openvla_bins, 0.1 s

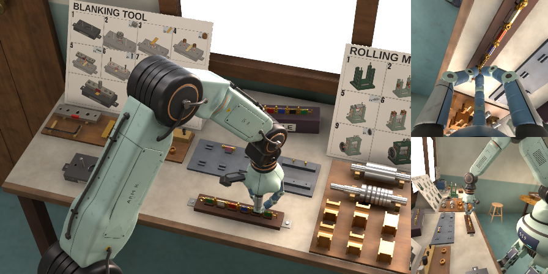R 137 162 1644, 4 68 73, 31 -70 64, 5, tips 0 -10 146, 11 6 146, -8 5 146. Camera 2171, -5 -68 -73

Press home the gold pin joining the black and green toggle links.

128 127 127 128 128 128 11 128 127 128 128 128 128 127 128 128
